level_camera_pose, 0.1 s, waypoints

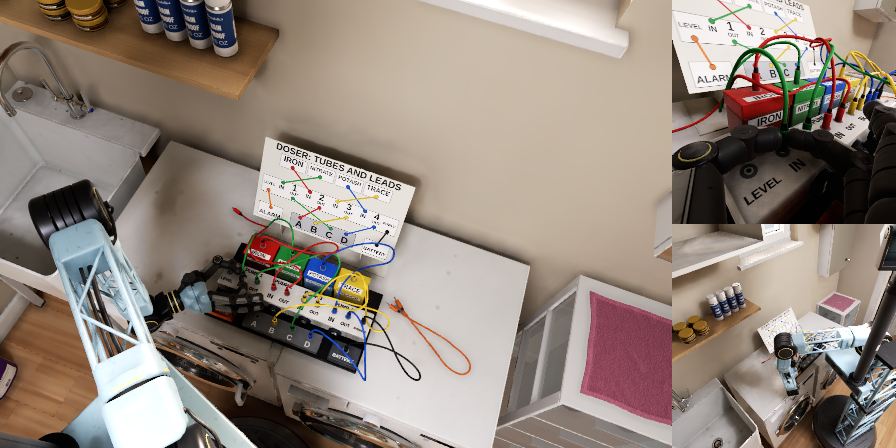R -192 1317 554, 89 6 46, 46 -4 -89, 3, tips 0 -14 158, 30 95 176, 0 12 161, -30 95 176. Base. Camera 1401, 4 88 48, 100 -5 0
R452829388589506546546496411003t500500500i500500500m500500500r500500500 B500500500

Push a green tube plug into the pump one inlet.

R452831388589506546546496411000t500514491m500476483
